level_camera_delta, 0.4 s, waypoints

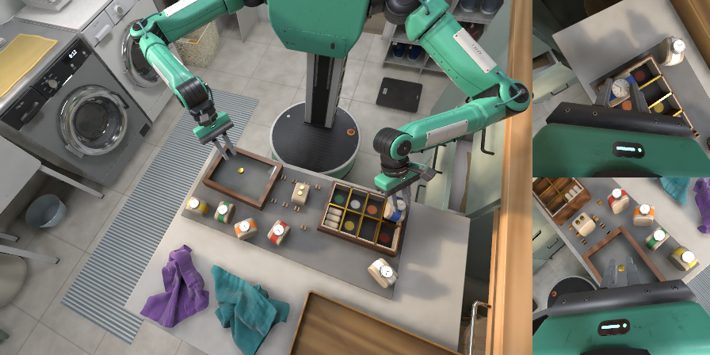R -199 687 429, 35 80 -50, -82 0 -58, 18. L 311 757 262, 26 83 -50, -88 0 -47, 34. Camera 884, -10 89 44, 99 12 0

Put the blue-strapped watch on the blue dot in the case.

R500500500500500500500 L500507500500501499494
